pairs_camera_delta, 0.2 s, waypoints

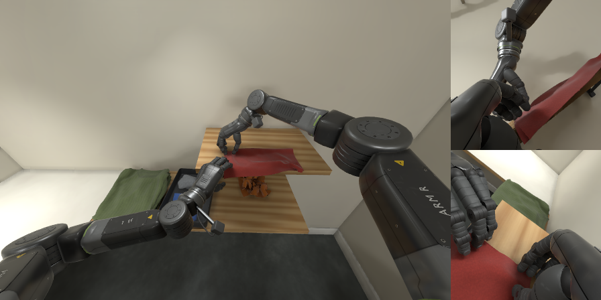R 17 5 614, 2 81 58, -100 -3 6, 18, tips 15 30 124, 21 62 126, 4 64 125, -12 64 122, -28 66 109. L 2 90 541, 41 6 91, -29 95 7, 56, tips 15 -11 125, 21 -82 126, 4 -82 125, -12 -82 122, -27 -81 111. Base. Head 0 35. Camera 707, 0 -81 -58

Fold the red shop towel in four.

R: position x=+7 y=+3 z=+1 rotation rx=-0.1 ry=+0.2 rz=-0.3 grip=-15 thumb thumb_x=+0 thumb_y=+7 thumb_z=+0 index index_x=+0 index_y=-11 index_z=-1 middle middle_x=+0 middle_y=-7 middle_z=+0 ring ring_x=+0 ring_y=-8 ring_z=+0 little little_x=+0 little_y=-9 little_z=+0 | L: position x=+0 y=+0 z=+0 grip=-1 thumb thumb_x=+0 thumb_y=+0 thumb_z=+0 little little_x=-1 little_y=-3 little_z=-2 | base forward=+0 left=+1 turn_left=+0.0
